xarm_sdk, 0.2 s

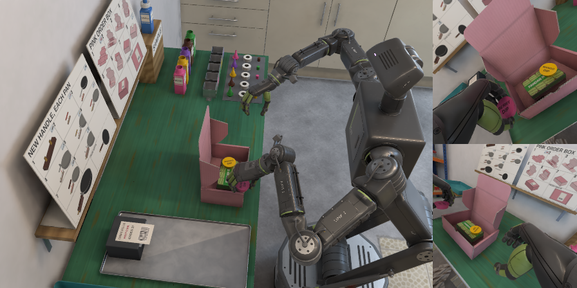R 437 -212 979, 10 40 -91, 93 30 23, 48, tips 15 15 124, 21 78 125, 4 79 125, -13 79 121, -28 81 109. L 458 125 937, 6 0 -100, -100 6 -6, 39, tips 15 -20 124, 22 -74 125, 4 -74 125, -12 -68 122, -27 -71 109. Base. Camera 452 1118 2160, 7 -69 -72, -99 -12 2
right.set_servo_cartesian([437.3, -211.8, 978.6, 165.8, -19.8, 112.7])
right.set_gripper_position(424)
right.move_thumb(15.0, 15.5, 124.3)
right.move_index(21.0, 78.2, 125.2)
right.move_middle(3.7, 78.6, 125.3)
right.move_ring(-12.9, 79.1, 121.2)
right.move_little(-27.8, 81.0, 109.1)
left.set_servo_cartesian([457.5, 125.1, 937.1, -176.5, 0.1, -93.4])
left.set_gripper_position(350)
left.move_thumb(14.7, -19.6, 124.1)
left.move_index(21.5, -74.3, 125.2)
left.move_middle(3.6, -73.9, 125.0)
left.move_ring(-12.3, -68.2, 121.7)
left.move_little(-27.5, -70.7, 109.3)
base.move(0.0, 0.0, 0.0)

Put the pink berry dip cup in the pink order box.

right.set_servo_cartesian([437.3, -212.5, 978.7, 165.7, -19.8, 112.7])
right.set_gripper_position(425)
right.move_thumb(14.7, 15.8, 124.5)
right.move_index(21.0, 78.0, 125.2)
right.move_middle(3.7, 78.7, 125.3)
right.move_ring(-12.9, 79.0, 121.2)
right.move_little(-27.8, 80.4, 109.1)
left.set_servo_cartesian([471.5, 69.6, 933.1, -176.5, 0.2, -92.9])
left.set_gripper_position(219)
left.move_thumb(15.9, -34.2, 121.4)
left.move_index(20.9, -63.4, 123.3)
left.move_middle(3.8, -68.3, 123.8)
left.move_ring(-12.4, -68.7, 121.8)
left.move_little(-27.5, -70.5, 109.3)
base.move(0.0, 0.1, 0.0)
